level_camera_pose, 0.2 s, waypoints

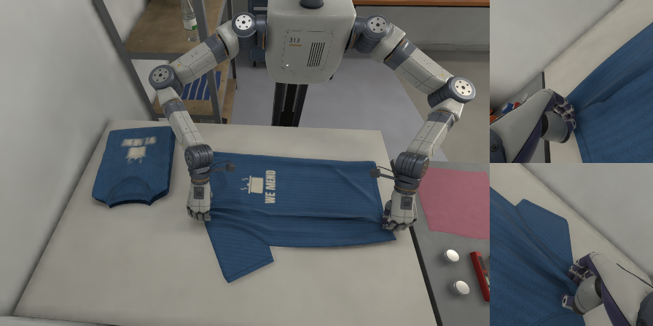R -152 825 325, 0 100 -1, -7 -1 -100, 29, tips 14 22 124, 21 68 125, 4 65 125, -12 64 122, -28 71 110. L 464 825 284, -1 100 -1, 8 1 100, 0, tips 18 -50 118, 21 -62 125, 4 -58 124, -12 -57 122, -28 -58 109. Base. Camera 1641, -2 84 54, 100 2 0
R462706331500600499493499400029t500500500i500500500m500500500r500500500l500500500 L616706321499600499508501600000t500500500i500500500m500500500r500500500l500500500 B500500500

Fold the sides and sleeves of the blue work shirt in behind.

R462708332500600500493500400021t501504501i500495500m500495500r500495500l500495500 L616708322500600500508500600000t502480489i500521491m501509496r500502500l500502500
